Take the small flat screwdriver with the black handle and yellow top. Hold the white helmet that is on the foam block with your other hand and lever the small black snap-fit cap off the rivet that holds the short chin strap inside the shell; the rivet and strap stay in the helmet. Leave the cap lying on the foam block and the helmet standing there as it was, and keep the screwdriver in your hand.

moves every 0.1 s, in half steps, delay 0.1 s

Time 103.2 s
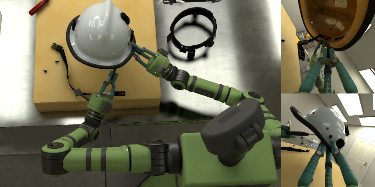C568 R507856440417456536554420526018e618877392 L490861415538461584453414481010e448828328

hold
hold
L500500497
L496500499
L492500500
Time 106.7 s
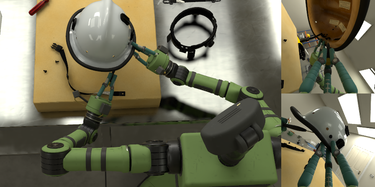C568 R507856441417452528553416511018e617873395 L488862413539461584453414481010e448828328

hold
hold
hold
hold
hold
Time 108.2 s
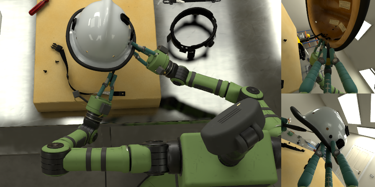C568 R507856441417452528553416511018e617873395 L488862413539461584453414481010e448828328

hold
hold
hold
hold
L497502492
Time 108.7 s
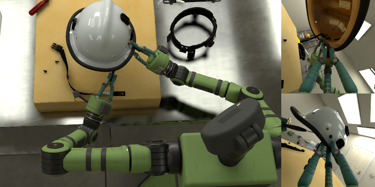C568 R507856441417452528553416511018e617873395 L488862413539461584453414481010e448828328

L492506480
L485516465
L477522449
R506496497504500504500 L472530435
R510498496 L468534422
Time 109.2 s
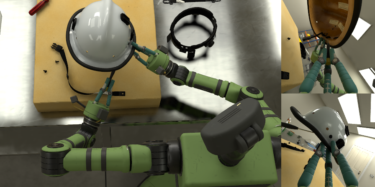C568 R507856441417452528553416511018e617873395 L485865406538461584453414482010e448826327

R518502496506500503500 L462540411503500500500
R528504494506500503500 L459542405
R540508494507502501500 L458544401
R550510493510502501500 L459544405
R558514493511504500500 L466536418
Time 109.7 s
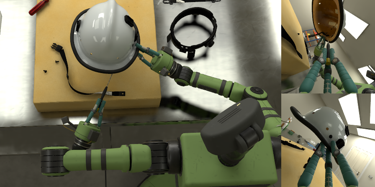C568 R513858440417452527552415507018e623874395 L476874388538461583453414481010e448828326

R564516490514504500500 L475528438
R566518490514504500500 L486516463
R568518489514504500500
R565516492513502499500
R559514492511502500500
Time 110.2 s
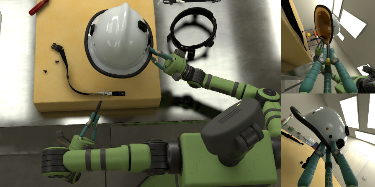C568 R526862439416452525549413499018e636875394 L473877380538460583453414481010e448830326

R550512493511502500500
R540508494
R530504496506502503500
R520502497
R511500497
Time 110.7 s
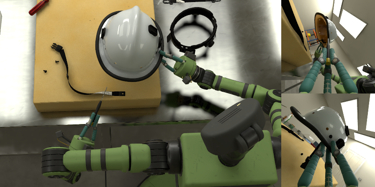C568 R534865438415453524547412494018e643875393 L473877380538460583453414481010e448831326

R506498497503500503500
hold
hold
hold
hold
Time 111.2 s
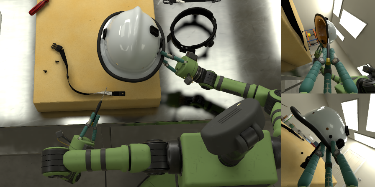C568 R535865438415454524546412494018e644875393 L473877380538460583453414481010e448831326

hold
hold
hold
hold
hold
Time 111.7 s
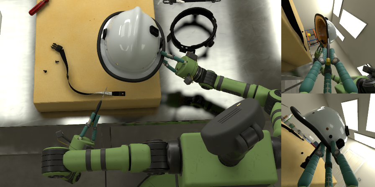C568 R534865438415454524546412494018e644875393 L473877380538460583453414481010e448831326

R496502499503500503500
R492508497503500500500
R484520496503500494500
R479526496503500489500
R472528497501500487500
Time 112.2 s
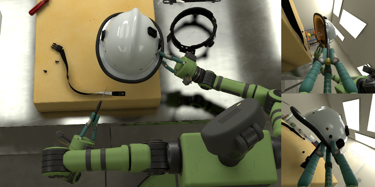C568 R532868437413457523542410494018e643875394 L473877380538460583453414481010e448831326

R466524500501500487500
R459520504500500489500
R455518508497500489500
R452516514497500489500
R450516515497500489500
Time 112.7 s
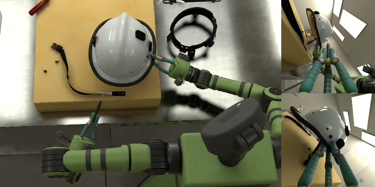C568 R524873439408468524531405495018e638874395 L473877380538460583453414481010e448830326

R452516520499498487500
R455514520497496486500
R459514521497494483500
R463512520494494477536
R472510514496496476500
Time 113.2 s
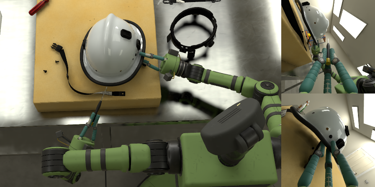C568 R515876443404482522518402499024e629867400 L473877380538460583453414481010e448830326

R480516511494498475500
R489524508493500473500
R494532506490500467500
R501546499490500462500
R508554497489502458500
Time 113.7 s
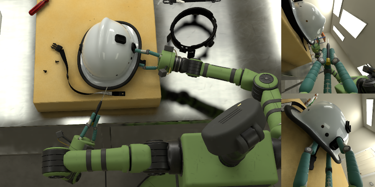C568 R512881445402502521498400503055e628859404 L473877380538460583453414480010e448831326

R514552494489504455500
R517542494489506455500
R518528493492504455500
R518516493494504455500
R525500492496502462500
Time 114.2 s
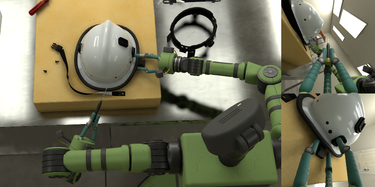C568 R516889444408532524469405510054e630848408 L473877380538460583453414480010e448831326

R533488490496502470500
R541464490496500482500
R544446490497498492500
R538438490499496496500
R528448492
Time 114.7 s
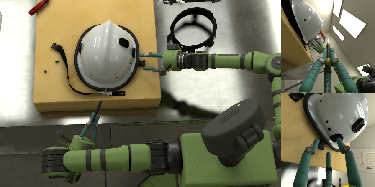C568 R523882442414545523456411512054e635832410 L473877380539460583453414480010e448831326

R516466493
hold
hold
hold
hold
hold
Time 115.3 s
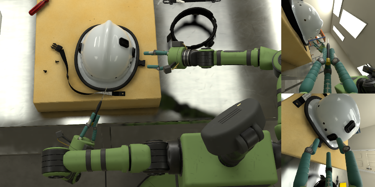C568 R525878441414546522456411511054e637827410 L473877380538460583453414480010e448831326

hold
R497502503
hold
hold
hold
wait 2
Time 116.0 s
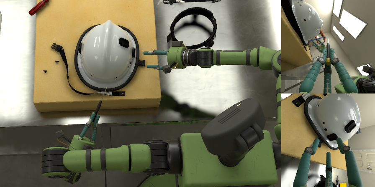C568 R525878441414546522456411511054e636827410 L473877380538460583453414480010e448831326

hold
hold
hold
hold
hold
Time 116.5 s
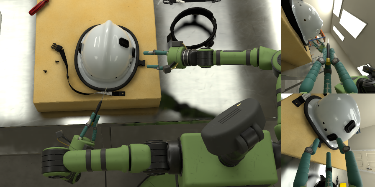C568 R525878441414546522456411511054e636827410 L473877380538460583453414480010e448831326

done
